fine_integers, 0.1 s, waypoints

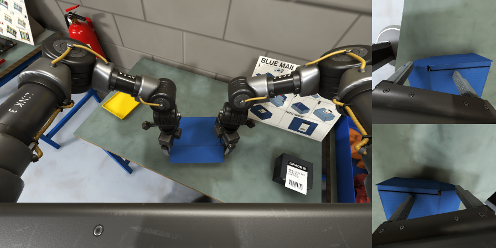R 443 -156 87, 1 1 -100, -95 -32 -2, 103. L 438 63 87, 2 -2 -100, 96 -29 2, 98. Base. Head 0 58. Camera 118 0 746, 53 0 -85, 0 -100 0
44330,-15580,8689,-25375,18194,-44,10250,43830,6263,8681,25013,18626,39,9819,0,0,0,9,10133

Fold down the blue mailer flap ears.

44176,-14721,8160,-23385,20360,-432,9732,43694,5282,8204,22954,20830,460,9365,-36,0,0,90,10134
